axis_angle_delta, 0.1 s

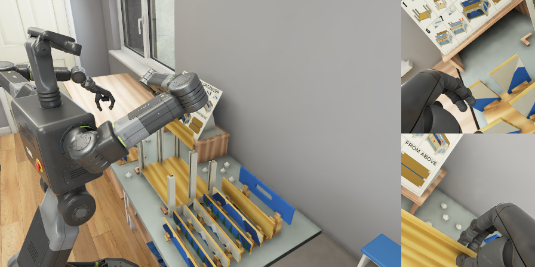R 454 -52 1170, 2 1 -100, 97 -23 1, 4, tips 15 36 124, 24 54 126, 6 55 125, -10 41 59, -20 37 56. L 363 421 1083, 0 0 -100, -98 21 0, 36, tips 15 -21 124, 24 -72 126, 6 -72 125, -10 -40 66, -21 -39 60. Base. Camera -252 -913 1719, 62 61 -49, 72 -70 4

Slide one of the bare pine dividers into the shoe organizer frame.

right position: 0.1 0.0 -0.9; rotation: 0.10 -0.88 -0.47 0.5; gripper: 0.0; thumb: 0.2 1.5 -0.5; index: -0.2 -0.9 -0.3; middle: 0.0 -0.6 -0.3; ring: 0.0 -0.1 0.0; little: 0.1 0.0 0.0
left position: 0.0 0.0 0.0; rotation: 0.98 -0.03 -0.21 0.1; gripper: 3.6; thumb: 0.0 0.0 0.0; index: 0.0 0.0 0.0; middle: 0.0 0.0 0.0; ring: 0.0 0.0 0.0; little: 0.0 0.0 0.0
base: 0.0 0.0 0.0
